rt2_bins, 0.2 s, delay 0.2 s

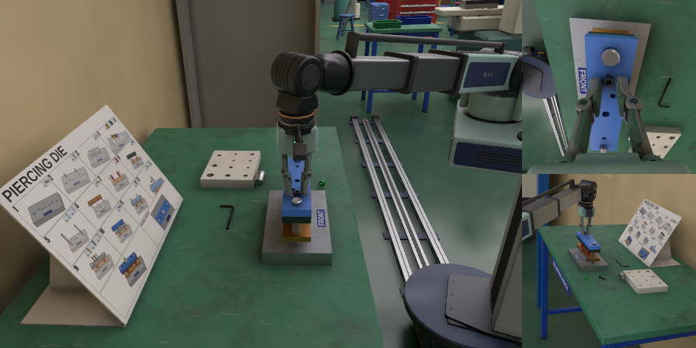R 426 674 146, 0 0 -100, 90 44 0, 19. Base. Camera 175 1352 556, 39 -80 -46, -91 -42 -4

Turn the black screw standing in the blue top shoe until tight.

0 129 128 128 128 128 164 255 128 128 128
